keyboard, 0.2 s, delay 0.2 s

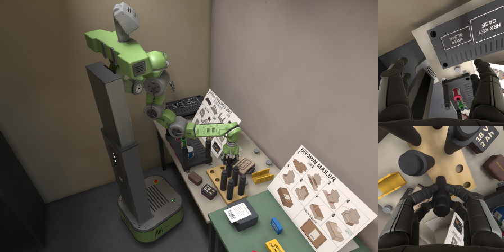R 213 1150 1095, 0 100 0, -99 0 12, 10, tips 19 -12 146, 18 14 145, -18 16 146, -18 -15 146. L -221 1022 1770, 0 100 0, 100 0 -2, 126, tips 18 74 147, 18 -74 147, -18 -74 147, -18 74 147. Base. Camera 2022, -2 62 78, 100 3 0

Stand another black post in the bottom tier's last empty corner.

R> r5 x9
